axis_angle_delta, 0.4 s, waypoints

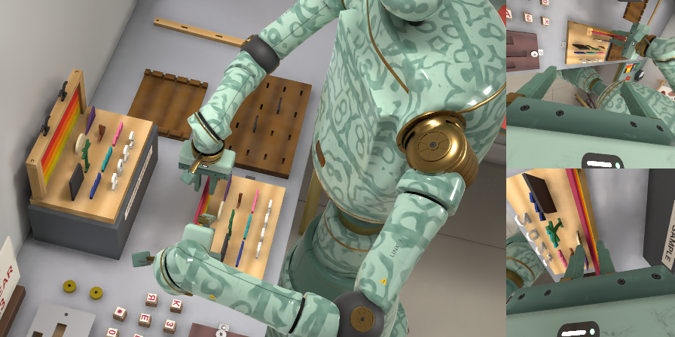R 378 -43 122, 0 0 -100, 91 -43 0, 22. L 438 226 304, -27 -58 -76, -33 -69 64, 110. Base. Camera 624 1014 1628, -19 -58 -80, -98 20 9

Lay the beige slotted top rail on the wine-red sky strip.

right position: -0.2 -14.0 1.4; rotation: 0.01 0.01 -1.00 20.4; gripper: 2.5
left position: 0.0 0.0 0.0
base: 0.0 0.0 0.0
